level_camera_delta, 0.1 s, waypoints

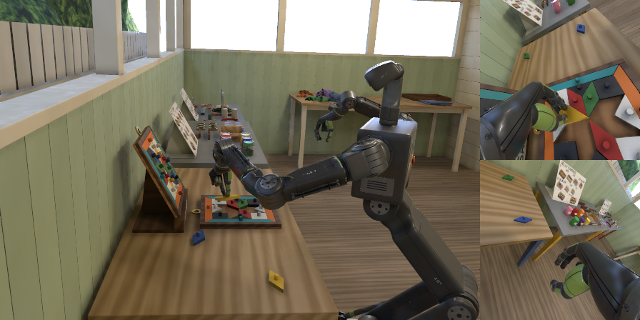R 408 441 1982, -1 100 0, -68 0 73, 31, tips 15 24 124, 24 70 125, 6 70 125, -10 40 66, -22 39 59. L -33 582 1593, 16 99 -5, 34 -11 -93, 5, tips 15 -36 125, 24 -56 125, 6 -57 126, -10 -43 56, -22 -41 51. Base. Camera 666, 1 27 96, 100 -3 0

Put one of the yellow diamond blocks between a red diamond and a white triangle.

R500500499500500500499t500500500m501500500r500500500l500500500 L501514504500501500495t500491497i499503499m500507497r500501501l500500501 B500500500
